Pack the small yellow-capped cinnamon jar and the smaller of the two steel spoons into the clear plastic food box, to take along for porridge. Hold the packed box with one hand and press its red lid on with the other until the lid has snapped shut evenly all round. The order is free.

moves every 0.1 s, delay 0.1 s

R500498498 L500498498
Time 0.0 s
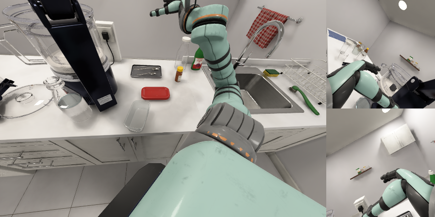C551 R500519370412516544541483589081t513490603i518589604m503590605e576573339 L419526295530512595595492471081t513510603i518411604m503411605e411590230

R501495498 L501496498
R501489497e501492499 L501490497e507494502
R501482497e502485497 L501482497e513488501
R502475497501500501500e502478497 L502475497501500501500e514481500
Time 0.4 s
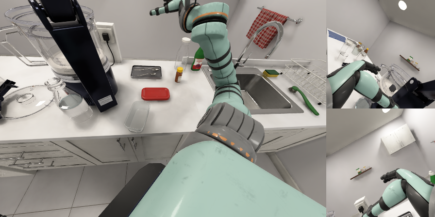C551 R499518371412516544541483589081t513490603i518589604m503590605e575573340 L419526295530512595595492471081t513510603i518411604m503411605e411590231

R502472497e501475499 L502472497e513478504
R501473497e499475501 L500474498e511479504
R499478499e499479500 L499478499e510481501
R499481500e499482499 L499481499e510483499
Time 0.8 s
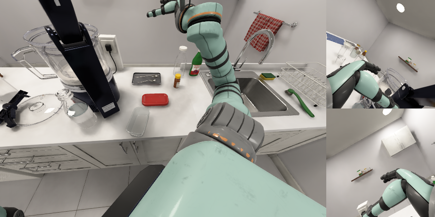C550 R496517373411515544541483589081t513490603i518589604m503590605e572572343 L416524297530512595595493471081t513510603i518411604m503411605e413591236

R499481499e498484498 L500481499e510483499
R500479498e498482499 L500480498e510482500
R500480497500500499500e497483499 L500480498500500499500e511483501
R500481498e496484499 L499481498e513483502
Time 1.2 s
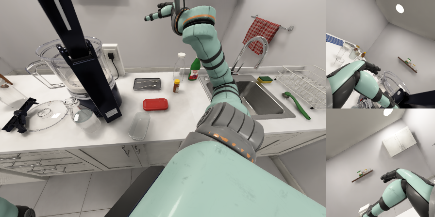C549 R493518376411516544541483589081t513490603i518589604m503590605e569573344 L413525299530512595595493471081t513510603i518411604m503411605e415593238

R499483499e496488498 L499484499e515486501
R499490499e495495497 L500491499e517492501
Re496501498 Le513498502
hold
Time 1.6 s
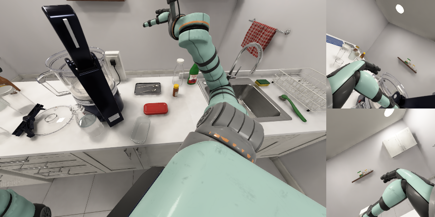C548 R491521377412516544541483590081t513490603i518589604m503590605e566577345 L411528301530512595595492471081t513510603i518411604m503411605e420595240

hold
hold
R500497498
R500501499500500499500t500505501i500495501m500495500 L500498498
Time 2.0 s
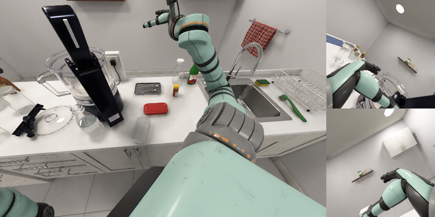C548 R491521377412516544541483590081t513490603i518589604m503590605e565577344 L411529301530512595595492471081t513510603i518411604m503411605e421595240

R499510503499499495500t500510501i500490501m500489500
R497522509497497490500t500511501i500488501m500488500
R495536515496495484500t500513500i500488500m500488500
R495546519496495480500t500512500i500489500m500488500
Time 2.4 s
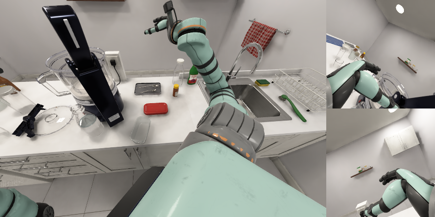C548 R490529381413527540536481591066t513500605i518578606m503579605e567579343 L411528301530512595595492471081t513510603i518411604m503411605e421595240

R494550521495494479500t500511500i500489500m500488500
R494550521495494478500t500513500i500489500m500488500
R493550521495494478500t500512500i500489500m500488500
R493550521495494478500t500507499i500496499m500498499
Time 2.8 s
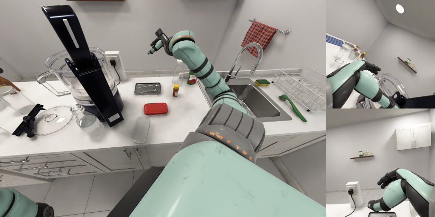C548 R488553390423557530521478595039t513513605i518565606m503565605e571582339 L411528301530512595595492471081t513510603i518411604m503411605e421595240

R493550521495495478500t500499500i500498500m500499500
R493550521495495478500t500502500i500498500m500497500
R492550521495494479500t501509498i500492499m500495499
R492551521495494479500t500501500i500498500m500499500
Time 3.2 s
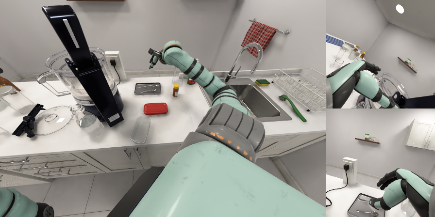C548 R485578400444581518506482598030t513518604i518560605m503561605e570580341 L411528301530512595595492471081t513510603i518411604m503411605e421595240

R492550521495495478500t500504499i500497499m500498499
R492550522496495479500t501513497i500491498m500495499
R492550523496495481500t500501500i500499500m500499500
R492550523497496483500t500507499i500496499m500498500
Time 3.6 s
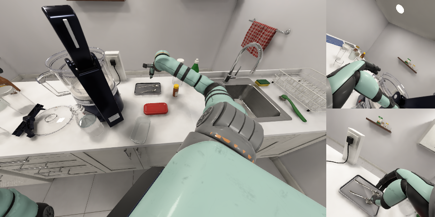C548 R482602410471596507492490599015t513527603i518552604m504556604e561580345 L411528301530512595595492471081t513510603i518411604m503411605e421595240

R491550524498496486500t499492502i500507501m500502501
R491548524498497488500i500505501
R492545523498497489500
R493536519499498491500
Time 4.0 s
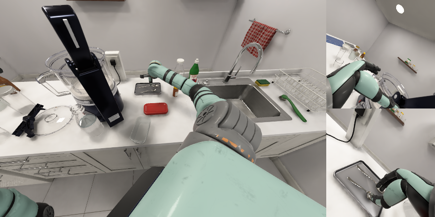C548 R480625421492600501485498599022t513523604i518557605m503557605e545584348 L411528301530512595595492471081t513510603i518411604m503411605e421595240

R495524513501499494500m500501500
R497511507501499497500
R499502502501500499500
hold
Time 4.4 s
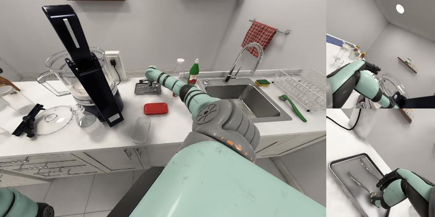C548 R478635426500600499483501598025t512521604i518558605m503558605e533585348 L411528301530512595595492471081t513510603i518411604m503411605e421595240

hold
hold
hold
hold
R500496497
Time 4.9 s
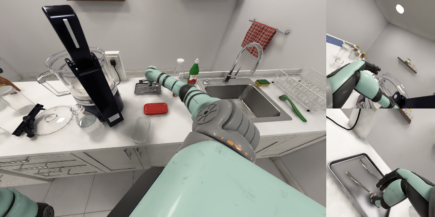C548 R478636426500600500483500599025t512521604i518558605m503558605e533585348 L411528301530512595595492471081t513510603i518411604m503411605e421595240

hold
hold
hold
hold
R500501500
